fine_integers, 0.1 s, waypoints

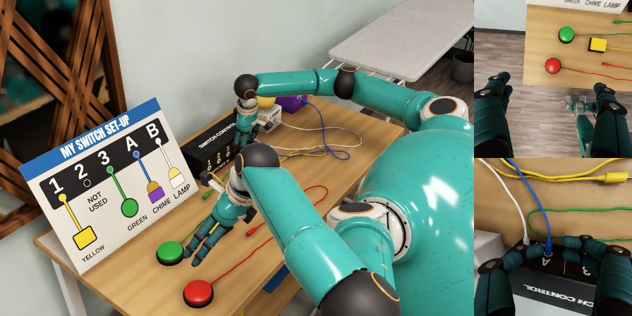R 616 -150 842, 10 -19 -98, -12 97 -20, 25, tips 0 -22 130, 12 20 131, -12 21 131. L 327 351 1024, 40 1 -92, 1 -100 -1, 126, tips 0 75 145, 12 -74 147, -12 -74 147. Base. Camera -131 873 1725, 49 -63 -60, -79 -61 -1
61639,-14999,84182,-2009,30346,-3019,2503,0,-2176,12976,1152,2019,13084,-1152,2055,13072,32668,35083,102382,-30666,-56,-6314,12610,0,7513,14545,1152,-7406,14654,-1152,-7406,14654,0,0,0

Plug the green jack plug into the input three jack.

60585,-12879,84976,-5275,29864,-2445,2435,0,-2198,12973,1151,2005,13109,-1152,2046,13130,32713,35097,102355,-30766,-107,-6091,12610,0,7514,14544,1151,-7406,14654,-1151,-7406,14654,14,-1,5
